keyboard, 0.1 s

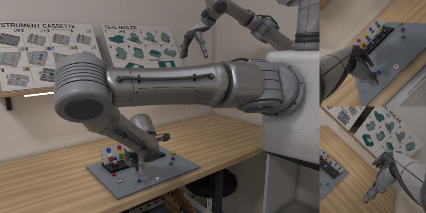R 149 46 1183, 0 100 0, -73 0 69, 104, tips 9 -10 133, 25 112 135, 7 113 135, -11 113 131. L -88 450 875, 0 100 2, 37 2 -93, 10, tips 17 -32 122, 18 -70 123, 7 -47 80, -11 -43 71. Base. Camera 497, -1 23 97, 100 2 0

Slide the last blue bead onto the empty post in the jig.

L> d1 f3 x1
